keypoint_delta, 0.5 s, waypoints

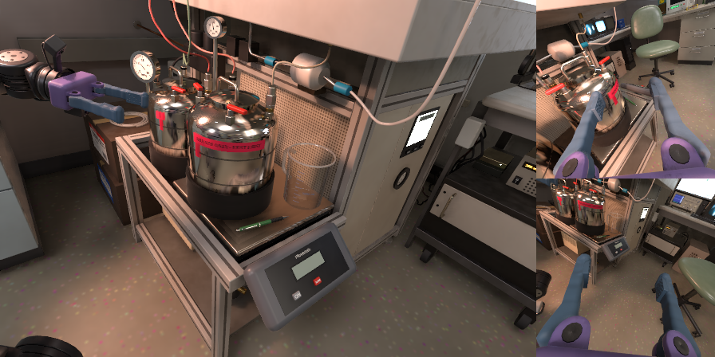R -29 226 -83, 34 23 91, 93 1 -36, 100. L -236 216 535, 98 13 -16, -16 -1 -99, 71. Camera 958, 6 54 84, 99 -11 0

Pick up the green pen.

R500500500 L551524490456561486475516366
